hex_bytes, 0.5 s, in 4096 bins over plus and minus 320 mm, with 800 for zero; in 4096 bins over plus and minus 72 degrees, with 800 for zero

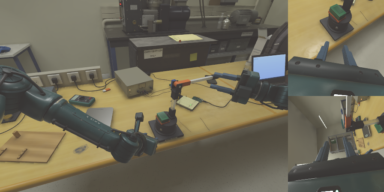R 276 251 470, -85 0 52, 0 100 -1, 40. L 25 459 366, 37 65 67, 88 0 -48, 40. Base. Head 3 34. Camera 1352, 0 56 83, 100 0 0

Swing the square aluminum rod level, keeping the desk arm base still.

done
